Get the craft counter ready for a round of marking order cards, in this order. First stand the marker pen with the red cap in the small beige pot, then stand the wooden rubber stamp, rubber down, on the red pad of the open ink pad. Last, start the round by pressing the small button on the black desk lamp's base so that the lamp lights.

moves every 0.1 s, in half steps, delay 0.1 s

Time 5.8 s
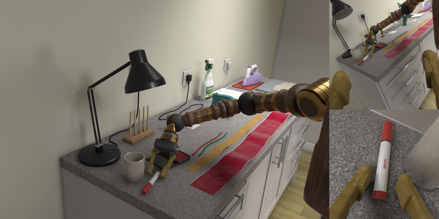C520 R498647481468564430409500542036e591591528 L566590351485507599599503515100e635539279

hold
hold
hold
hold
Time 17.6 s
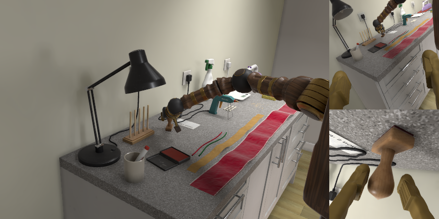C520 R511637594491557582401500489024e583568530 L566590351485507599599503515100e636539279

hold
hold
R515488497500500500500
hold
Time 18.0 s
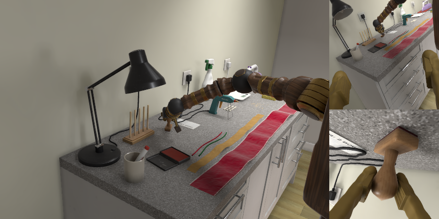C520 R511637593490557582401500488023e584569530 L566590351485507599599503515100e636539279

hold
hold
hold
R513488498
R513484498
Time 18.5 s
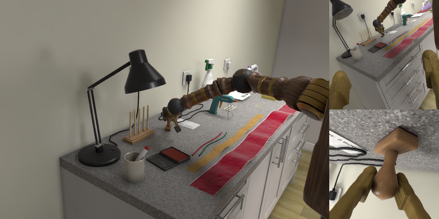C520 R511637593491557582401500489023e583569530 L566590351485507599599503515100e636539279

R514478495
R512476482497494500500
R505470462498486501500e538538512
R502470437498476501500e552546514
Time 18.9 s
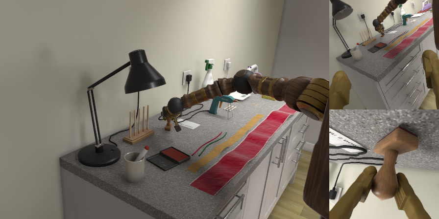C520 R511635592490558581401501487023e588573532 L566590351485507599599503515100e636539279

R498472411501466502500e555542512
R497478389501458502500
R500484377503454500500
R506488370500452500500
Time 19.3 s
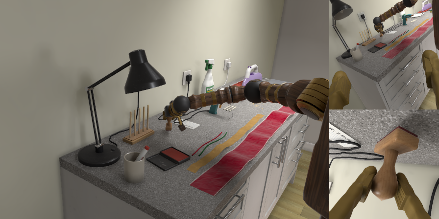C520 R510631579475557578405500470023e603582535 L566590351485507599599503515100e635539279

R509492368500450500500
R512494366498450501500e531508502
R514496365498450501500e526506501
R514496365497450500500e516502501
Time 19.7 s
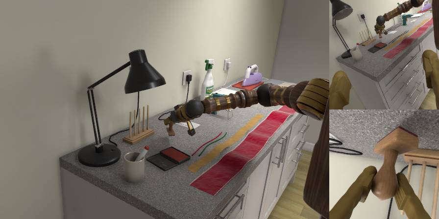C520 R511629558455556569416500446023e614585535 L566590351485507599599503515100e635539279

R514496365497450500500e508498501
R514496365497452500500e497492502
R513496367497452500500e490490503
R513498385499458498500e480490502
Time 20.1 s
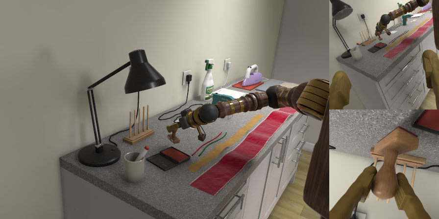C520 R513628537438556555433500425023e621585535 L566590351485507599599503515100e635539279

R512500410499466498500
R509500440498478501500
R507500468498488501500
hold
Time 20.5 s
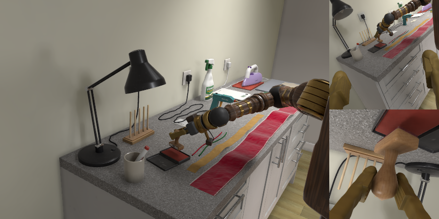C520 R514627522429556543448500415023e623585535 L566590351485507599599503515100e635539279

hold
hold
hold
hold
hold
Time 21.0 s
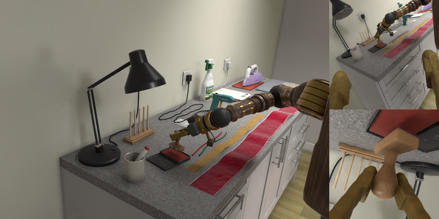C520 R515627522429556542449500414023e623585535 L566590351485507599599503515100e636539279

R504500502
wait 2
R504506502
R501512502499498498500
R500522500
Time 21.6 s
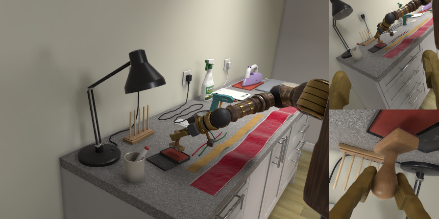C520 R515628522429556542449500414023e623585535 L566590351485507599599503515100e636539279

R497528500
R499526498499498498500
R500520500
R501514502
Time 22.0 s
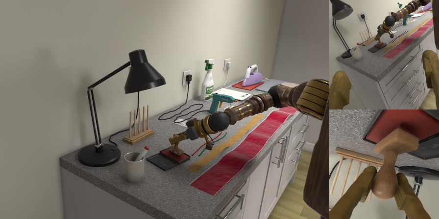C520 R514632522429557541450500414023e622585536 L566590351485507599599503515100e636539279

R503510500500500500535
hold
hold
hold
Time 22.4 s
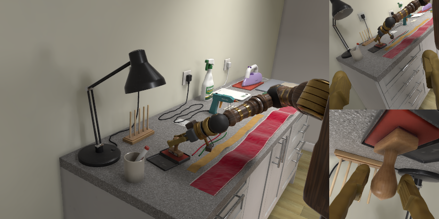C520 R514633522429557542450501414058e621585536 L566590351485507599599503515100e636539279

hold
hold
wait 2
R507488500
R512476496
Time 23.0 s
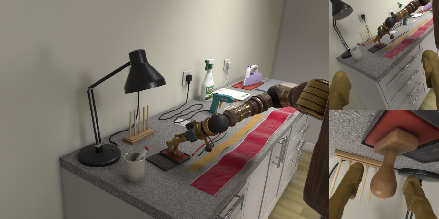C520 R514633522429557542450501414058e621585536 L566590351485507599599503515100e636539279

R516456491
R511442487
R482440486500498500500e439484504
R448448486e404480503
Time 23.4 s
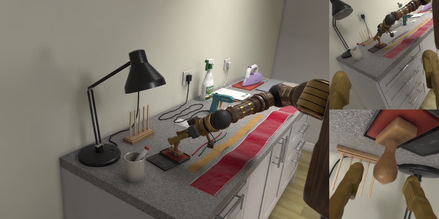C520 R515626520429557542450500414058e623583536 L566590351485507599599503515100e635539279

R410468488500496500500
R385488487499496498460
R373510488499494498460
R370522487499494498460
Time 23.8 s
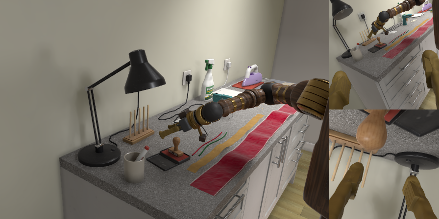C520 R500622518429557540451501413052e605579536 L566590351485507599599503515100e635539279

R370532494497492500460
R372536500497492500475
R374540514497490500500
R376542520499490498500
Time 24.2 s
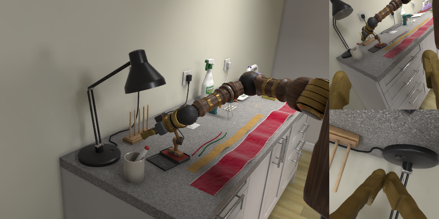C520 R479628517428558537454500411000e582566530 L566590351484507599599503515100e636539279

R383544525499488498500
R391544524499488498500e356476377
R416538521497490500500
R442530515497492500500
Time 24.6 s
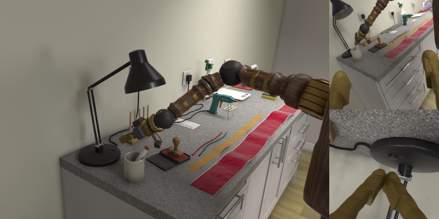C520 R458635521426559533460501409000e563559516 L566590351484507599599503515100e636539279

R471518508
hold
hold
hold
